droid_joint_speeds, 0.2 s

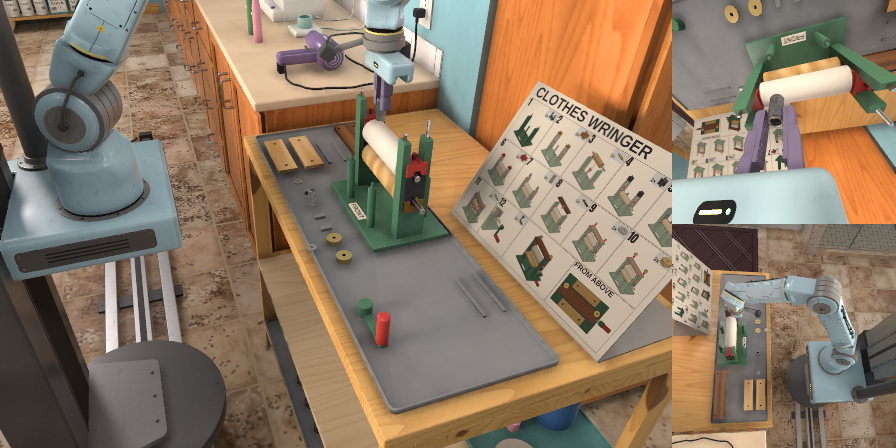R joints 21 27 5 95 -22 69 -33, 551 -152 268, 0 0 -100, 1 100 0, 17. Torso joints 521. Base. Camera 176 -967 644, 28 76 -58, 94 -34 1

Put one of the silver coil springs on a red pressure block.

[0.15, 0.20, -0.04, -0.63, -0.16, 0.53, -0.40, 0.90, -0.001, 0.000, 0.000, 0.00]
